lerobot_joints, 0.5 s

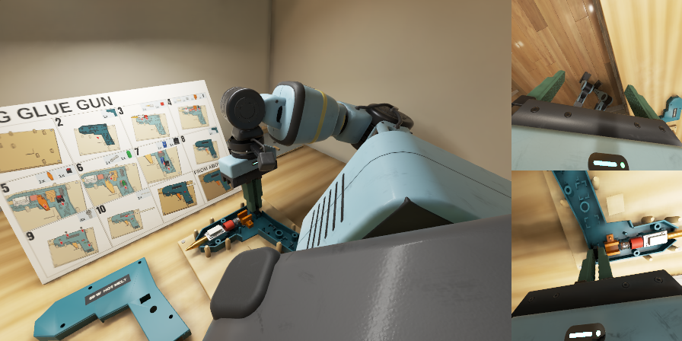R joints -33 84 85 131 107 -106 -109, 319 -415 49, -14 9 -99, 53 85 0, 7. L joints 150 53 -85 113 -68 106 -93, 455 252 166, 0 0 -100, 41 -91 0, 110. Torso joints 233. Base. Head -70 34. Camera 196 -84 371, 28 -78 -55, -94 -34 0
{"right_j1.pos": -32.8, "right_j2.pos": 83.8, "right_j3.pos": 84.9, "right_j4.pos": 131.4, "right_j5.pos": 107.3, "right_j6.pos": -105.8, "right_j7.pos": -109.4, "right_grip.pos": 7, "left_j1.pos": 150.4, "left_j2.pos": 53.2, "left_j3.pos": -85.0, "left_j4.pos": 112.6, "left_j5.pos": -67.5, "left_j6.pos": 105.8, "left_j7.pos": -92.7, "left_grip.pos": 100, "t1.pos": 233.2, "forward.pos": 0.0, "left.pos": 0.0, "turn_left.pos": 0.0, "pan.pos": -70.3, "tilt.pos": 33.5}

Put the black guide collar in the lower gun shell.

{"right_j1.pos": -32.9, "right_j2.pos": 83.3, "right_j3.pos": 84.6, "right_j4.pos": 131.6, "right_j5.pos": 107.0, "right_j6.pos": -105.7, "right_j7.pos": -109.8, "right_grip.pos": 4, "left_j1.pos": 150.5, "left_j2.pos": 53.2, "left_j3.pos": -85.0, "left_j4.pos": 112.6, "left_j5.pos": -67.5, "left_j6.pos": 105.8, "left_j7.pos": -92.6, "left_grip.pos": 100, "t1.pos": 233.3, "forward.pos": 0.0, "left.pos": 0.0, "turn_left.pos": 0.0, "pan.pos": -70.2, "tilt.pos": 33.5}
